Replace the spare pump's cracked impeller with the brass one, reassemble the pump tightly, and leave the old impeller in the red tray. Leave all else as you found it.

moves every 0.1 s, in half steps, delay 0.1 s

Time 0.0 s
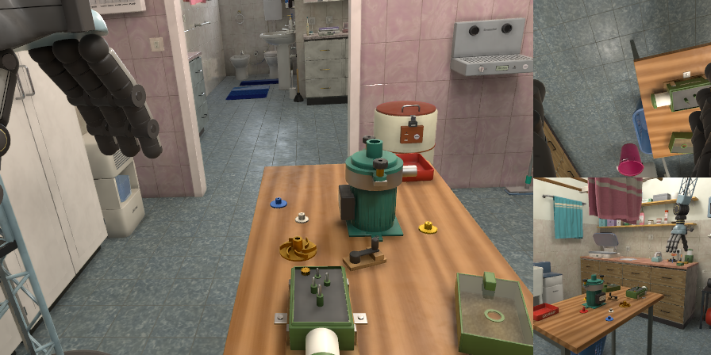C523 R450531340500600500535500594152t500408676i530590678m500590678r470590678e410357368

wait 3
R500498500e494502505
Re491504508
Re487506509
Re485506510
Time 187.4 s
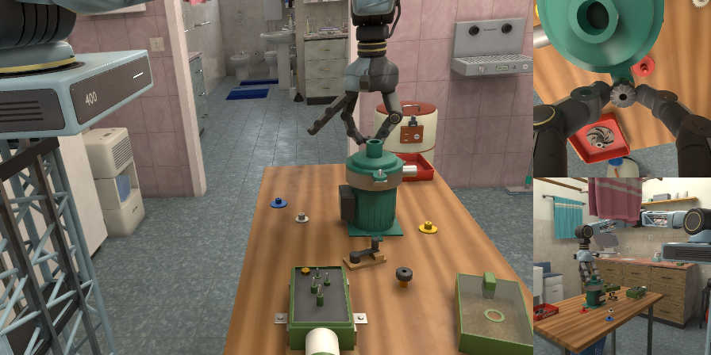C523 R553572476500600500408500540021t500478678i530626656m500522680r470626656e517476370

hold
R500502500500534500500e500500500
R500502500500570500500
R499502498500584500500e499494498
R499502498500584500500
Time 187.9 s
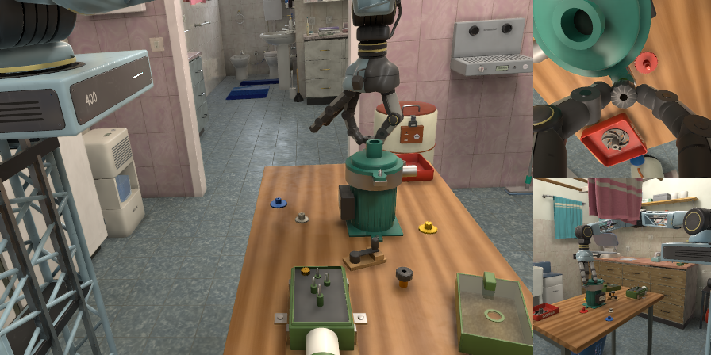C523 R553573476500600500421500561021t500478677i530626656m500523680r470626656e517475370

R500502500500584500500e501496504
R500502500500584500500
R498502501500584500500e500492503
R498502501500584500500t500502499m500493497e501496504
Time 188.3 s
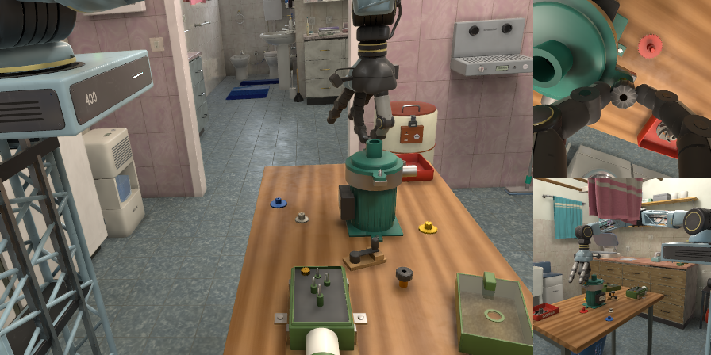C523 R553573476500600500480500598021t500478677i530626656m500522680r470626656e517473370

R498502501500584500500t500503498m500490495
R498502501500584500500t500505497m500488494e500490503
R499500498500584500500t500508496m500485493e500492503
R499500498500584500500t500511496m500482493e500492503
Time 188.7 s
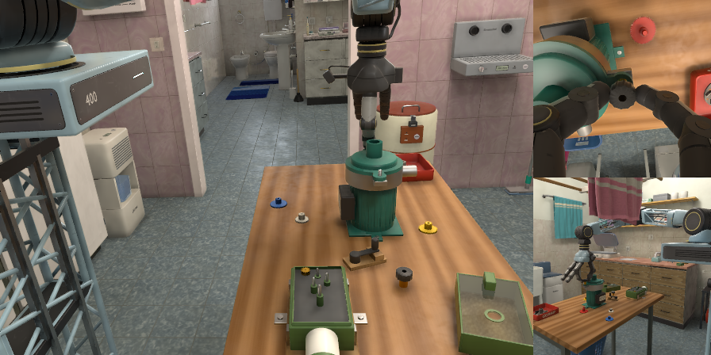C523 R553573476500600500534500594023t500476676i530626656m500522678r470626656e517471371

R500500500500584500500t500514496m500479493
R500498500500578500500e500486506
R500498500500550500500t500503500m500496500
Rt500506500m500493500
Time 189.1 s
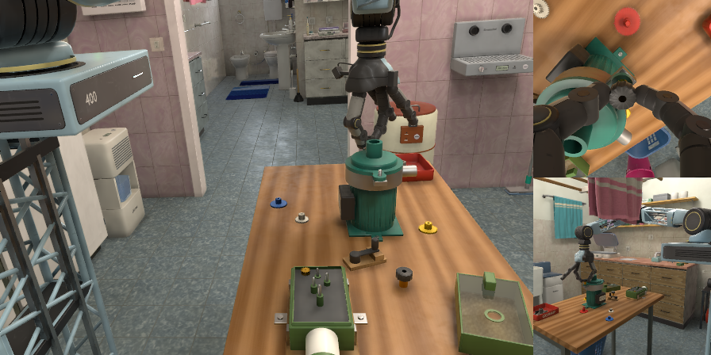C523 R552573476500600500582500557022t500477676i530626656m500522678r470626656e517469372

Rt500508499m500490499
Rt500511498m500485498
R500502500500506500500t500514496m500482495
R500502500500530500500t500516495m500479493e501504502
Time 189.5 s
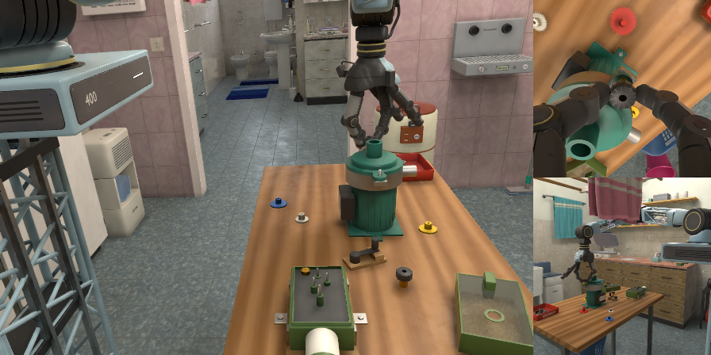C523 R552573476500600500586500550022t500477677i530626656m500522680r470626656e517468372

R500502500500550500500
R500502500500538500500
R502502499498516501500
hold
